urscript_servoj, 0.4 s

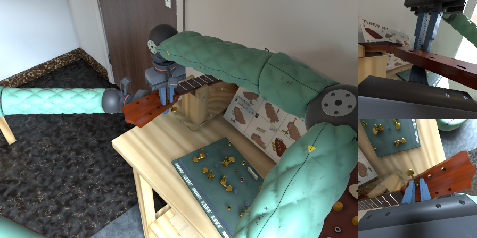R joints 119 16 -110 94 -63 78 14, 743 98 1022, 0 0 -100, -83 55 0, 14. L joints 83 57 -96 109 21 39 -119, 744 108 973, 6 -98 17, -100 -6 0, 0. Torso joints 518. Base. Camera 73 -295 1719, 62 33 -71, 46 -89 -1
servoj([2.0828, 0.2787, -1.9134, 1.6455, -1.0923, 1.3647, 0.2443]) # right
rq_move(223) # right
servoj([1.4568, 0.9976, -1.6681, 1.8941, 0.3662, 0.6820, -2.0692]) # left
rq_move(255) # left
set_torso([0.518])
set_base([0.000, 0.000, 0.0000])

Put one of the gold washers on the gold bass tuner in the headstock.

servoj([2.0834, 0.2777, -1.9129, 1.6448, -1.0909, 1.3665, 0.2445]) # right
rq_move(209) # right
servoj([1.4498, 0.9977, -1.6587, 1.8955, 0.3767, 0.6850, -2.0773]) # left
set_base([0.000, 0.000, -0.0003])
